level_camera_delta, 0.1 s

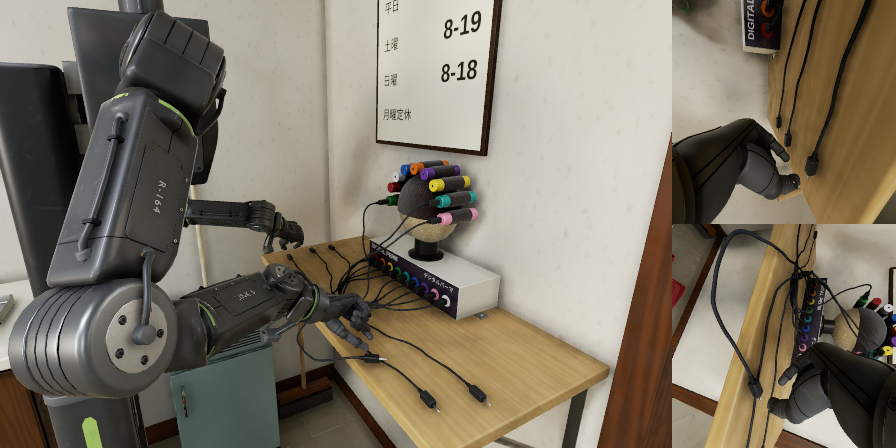R 46 398 584, 71 66 -24, 32 1 95, 10, tips 13 24 104, 13 55 105, 5 37 62, -8 34 56, -18 33 50. L -148 400 1077, -24 73 64, -94 0 -35, 10, tips 13 -24 104, 13 -55 105, 6 -36 62, -8 -34 56, -17 -33 50. Base. Camera 444, -1 29 96, 100 2 0

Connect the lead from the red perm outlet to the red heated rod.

R499501499500500500499t500500500i500500500m500500500l500500500 L501499500500500500499t500500500i501501499m500500500r500500499l500500500 B500500500
